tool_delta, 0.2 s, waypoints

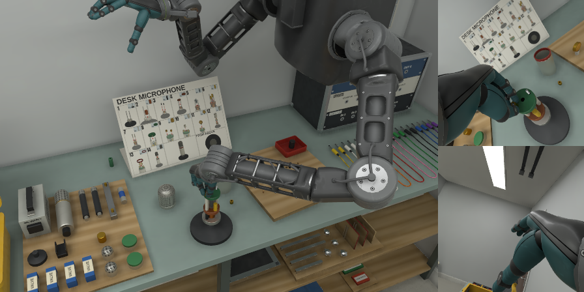R -251 380 926, -57 57 -59, -59 -79 -19, 96, tips 15 -12 123, 21 106 124, 4 106 125, -13 107 122. L -22 826 825, 0 100 -2, 44 -1 -90, 1, tips 17 -38 124, 24 -57 125, 6 -51 124, -10 -42 56. Base. Camera 1009, 1 62 78, 100 -2 0

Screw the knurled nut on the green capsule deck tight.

R499499500500500500500t500500500 L501497499501500602499t498491497i498506498m500500501r500499500 B500500500
